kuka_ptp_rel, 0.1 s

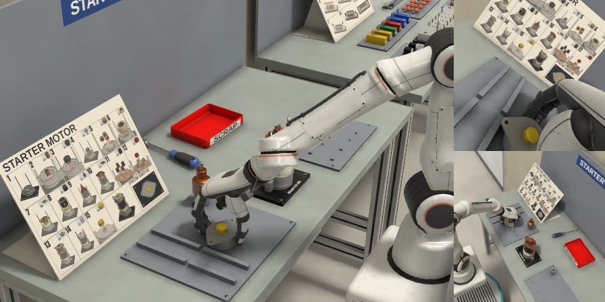R joints -31 -4 132 -53 30 61, 503 210 36, 0 0 -100, 100 0 0, 72, tips 21 19 177, 34 112 179, 9 113 178, -15 61 79, -31 59 72. Torso joints 437. Base. Camera -232 1410 1109, 44 -74 -51, -86 -52 0

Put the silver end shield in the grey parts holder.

GRIP(75.4)
